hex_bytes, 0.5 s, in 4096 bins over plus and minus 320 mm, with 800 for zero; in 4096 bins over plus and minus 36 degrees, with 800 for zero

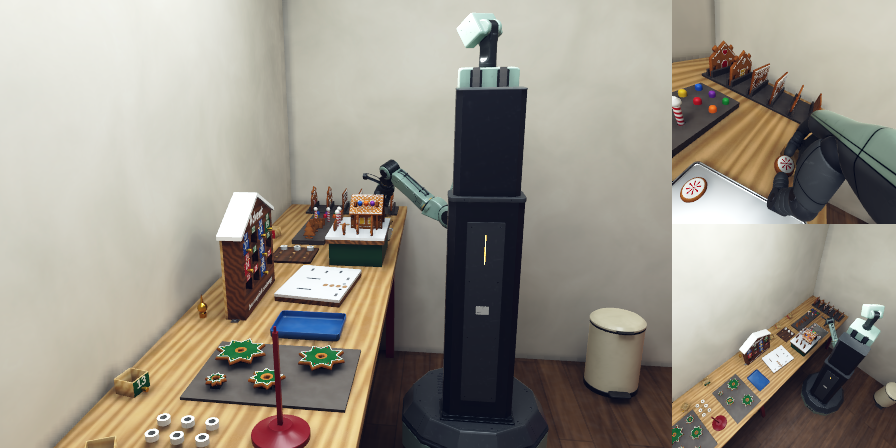R 165 687 2582, -24 97 3, 17 1 99, 16, tips 23 31 129, 23 79 130, 8 53 81, -13 50 72. Base. Camera 1611, -1 28 96, 100 2 0

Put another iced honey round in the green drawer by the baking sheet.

7619547A674C807AABE418028077FD8008008008008007F98008007F9800800800
